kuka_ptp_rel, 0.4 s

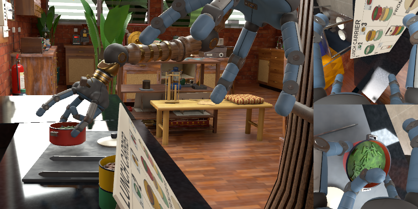R joints 29 24 -70 78 16 -52 101, 745 24 85, 50 28 -82, 49 -87 0, 109, tips 0 -51 178, 109 0 179, -1 77 180, 26 0 113. L joints 106 108 -136 127 14 -30 136, 414 702 355, 54 29 -79, -27 -83 -49, 195, tips 0 110 179, 110 0 179, 0 -110 179, -110 0 179. Torso joints 603. Camera 509 1239 404, -3 -98 -19, -100 3 2

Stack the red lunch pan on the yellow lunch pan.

R: PTP_REL {A1 -3.02, A2 0.75, A3 -2.26, A4 7.13, A5 0.71, A6 -5.98, A7 -0.72}
R: GRIP(94.4)
L: PTP_REL {A1 -0.10, A2 0.00, A3 0.00, A4 -0.01, A5 0.06, A6 -0.06, A7 0.01}
